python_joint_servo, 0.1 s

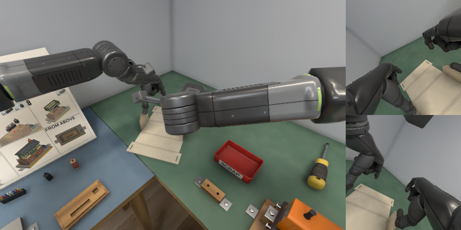R joints 119 14 -105 105 -137 91 -67, 588 -9 95, 46 -3 -89, 85 -28 45, 33, tips 16 14 109, 16 80 110, 6 44 74, -10 40 66, -21 39 60. L joints 116 35 -103 82 94 -49 24, 641 107 73, 0 -12 -99, -89 46 -5, 70, tips 15 12 123, 15 -103 125, 6 -44 74, -10 -40 66, -22 -39 60. Torso joints 178. Base. Head 4 30. Camera 171 8 409, 76 6 -64, 7 -100 -1
right.servo_j([2.075, 0.240, -1.835, 1.827, -2.395, 1.596, -1.167])
right.gripper.move(0.033)
right.move_thumb(0.016, 0.014, 0.109)
right.move_index(0.016, 0.080, 0.110)
right.move_middle(0.006, 0.044, 0.074)
right.move_ring(-0.010, 0.040, 0.066)
right.move_little(-0.021, 0.039, 0.060)
left.servo_j([2.028, 0.607, -1.791, 1.437, 1.643, -0.859, 0.424])
left.gripper.move(0.070)
left.move_thumb(0.015, 0.012, 0.123)
left.move_index(0.015, -0.103, 0.125)
left.move_middle(0.006, -0.044, 0.074)
left.move_ring(-0.010, -0.040, 0.066)
left.move_little(-0.022, -0.039, 0.060)
torso.move(0.178)
base.move(0.000, 0.000, 0.000)
head.move(0.070, 0.525)

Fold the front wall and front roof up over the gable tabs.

right.servo_j([2.071, 0.287, -1.852, 1.879, -2.414, 1.593, -1.153])
right.move_little(-0.022, 0.039, 0.060)
left.servo_j([2.027, 0.607, -1.791, 1.436, 1.643, -0.859, 0.424])
left.move_index(0.015, -0.106, 0.123)
left.move_little(-0.021, -0.039, 0.059)
head.move(0.070, 0.523)
